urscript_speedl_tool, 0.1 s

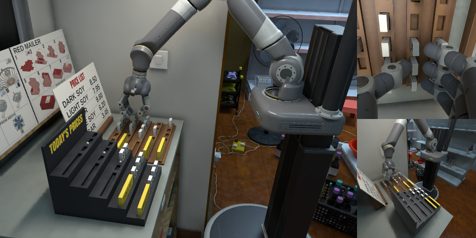R -179 587 1178, -17 99 2, -98 -17 14, 17, tips 0 -21 176, 30 19 178, 0 20 178, -30 19 178. Base. Camera 1541, 2 46 89, 100 -4 0

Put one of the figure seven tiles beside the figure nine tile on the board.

speedl(in_tool([-0.097, 0.012, 0.055, 0.00, 0.00, 0.00]), a=5)
rq_move(226)
set_thumb([0.000, 0.000, 0.000])
set_index([0.000, 0.000, 0.000])
set_middle([0.000, 0.000, 0.000])
set_ring([0.000, 0.000, 0.000])
set_base([0.000, 0.000, 0.00])
